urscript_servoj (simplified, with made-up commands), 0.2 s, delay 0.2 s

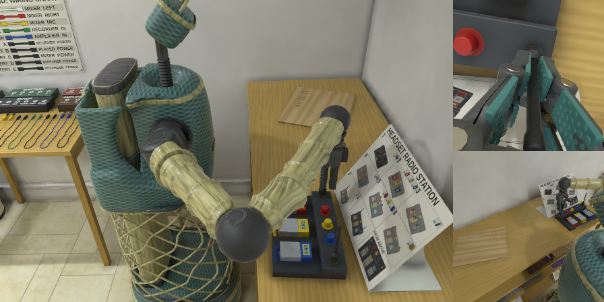R joints 109 60 85 123 -77 -95 70, 601 -249 105, 1 -2 -100, 13 99 -2, 8. Torso joints 512. Base. Camera 388 -1216 901, -9 82 -57, 100 8 -5
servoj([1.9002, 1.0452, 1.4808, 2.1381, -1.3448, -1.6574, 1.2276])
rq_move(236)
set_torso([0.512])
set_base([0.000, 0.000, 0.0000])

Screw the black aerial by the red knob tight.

servoj([1.9417, 1.0633, 1.4356, 2.1441, -1.3234, -1.6492, 2.0542])
rq_move(255)
set_base([0.000, 0.000, 0.0005])
